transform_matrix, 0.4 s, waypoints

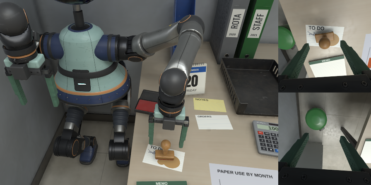R 483 6 228, 0 0 -100, 0 100 0, 80. L 475 361 78, -1 0 -100, 6 100 0, 80. Camera 937 313 636, -78 -6 -62, -8 100 0
right matrix: -1.000 0.000 0.001 0.483 0.000 1.000 0.000 0.006 -0.001 0.000 -1.000 0.228; gripper: 0.080
left matrix: -0.998 0.060 -0.006 0.475 0.060 0.998 -0.003 0.361 0.006 -0.004 -1.000 0.078; gripper: 0.080

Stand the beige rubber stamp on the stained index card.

right matrix: -1.000 0.000 0.001 0.483 0.000 1.000 0.001 0.006 -0.001 0.001 -1.000 0.228
left matrix: -0.998 0.065 -0.009 0.475 0.065 0.998 -0.004 0.361 0.009 -0.004 -1.000 0.164
